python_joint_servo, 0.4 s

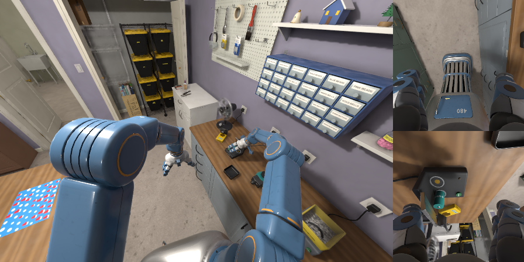R joints 43 66 13 50 -2 39 -143, 607 -497 139, 45 17 -88, -18 98 9, 115, tips 0 -73 115, 15 70 117, -15 70 117. L joints -45 48 -23 99 -1 45 118, 446 -39 295, 0 0 -100, 0 -100 0, 115, tips 0 72 116, 15 -71 117, -15 -71 117. Torso joints 246. Camera 62 -23 862, 72 -20 -66, -27 -96 0
right.servo_j([0.758, 1.152, 0.224, 0.867, -0.034, 0.676, -2.502])
right.gripper.move(0.115)
right.move_thumb(0.000, -0.073, 0.115)
right.move_index(0.015, 0.070, 0.117)
right.move_middle(-0.015, 0.070, 0.117)
left.servo_j([-0.779, 0.829, -0.400, 1.726, -0.026, 0.793, 2.067])
left.gripper.move(0.115)
left.move_thumb(0.000, 0.072, 0.116)
left.move_index(0.015, -0.071, 0.117)
left.move_middle(-0.015, -0.071, 0.117)
torso.move(0.246)

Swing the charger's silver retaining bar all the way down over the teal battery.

right.servo_j([0.767, 1.152, 0.252, 0.913, -0.008, 0.690, -2.489])
right.move_thumb(0.000, -0.072, 0.116)
